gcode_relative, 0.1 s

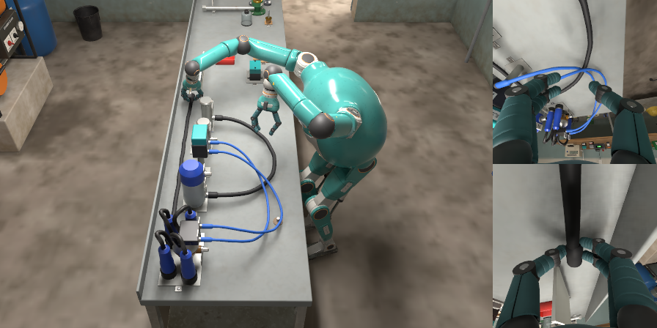R 634 -361 933, 4 -32 -95, 96 -27 13, 18, tips 0 -19 145, 12 14 146, -12 17 146. L 419 192 1126, 20 25 -95, -77 64 1, 42, tips 0 30 146, 12 -29 147, -12 -29 147. Base. Camera 864 1562 2357, -18 -69 -70, -97 26 0

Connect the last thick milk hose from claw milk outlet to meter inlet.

T1 G91 G1 X-15.0 Y10.4 Z8.5 A0.5 B1.8 C-1.1 S3.0
T1 M100 (thumb) 0.0 -2.0 1.5
T1 M100 (index) 0.0 2.0 1.0
T1 M100 (middle) 0.0 2.0 1.0
T2 G91 G1 X0.0 Y0.0 Z0.0 A0.0 B0.0 C0.0 S42.2
